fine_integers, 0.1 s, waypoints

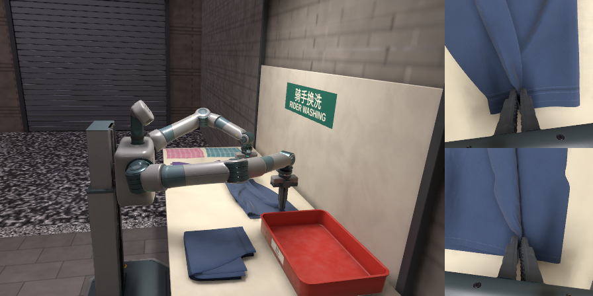R 773 -195 36, 0 0 -100, 100 0 0, 7. L 680 191 37, 0 0 -100, -100 0 0, 7. Base. Camera 169 -1550 775, 19 94 -29, 98 -19 4
77284,-19509,3572,22172,22187,-20,694,68018,19137,3651,-22207,22209,31,700,0,0,0

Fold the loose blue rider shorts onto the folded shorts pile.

78204,-19740,3615,22223,22186,20,761,68192,19103,3474,-22117,22278,39,757,-58,-1,-1
